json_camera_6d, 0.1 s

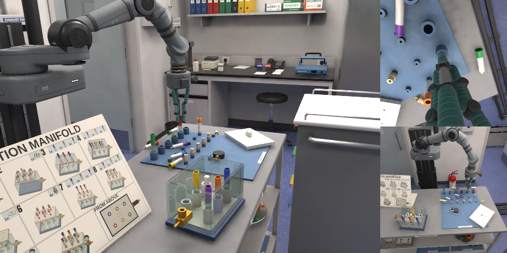R -43 -35 1416, 2 95 31, -99 -1 10, 16. Base. Camera 509, -3 -95 -31
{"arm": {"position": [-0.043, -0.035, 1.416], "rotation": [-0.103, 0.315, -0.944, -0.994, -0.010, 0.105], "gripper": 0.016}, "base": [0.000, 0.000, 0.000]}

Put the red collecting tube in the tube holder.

{"arm": {"position": [-0.043, -0.036, 1.416], "rotation": [-0.103, 0.316, -0.943, -0.994, -0.009, 0.105], "gripper": 0.008}, "base": [0.000, 0.000, 0.000]}
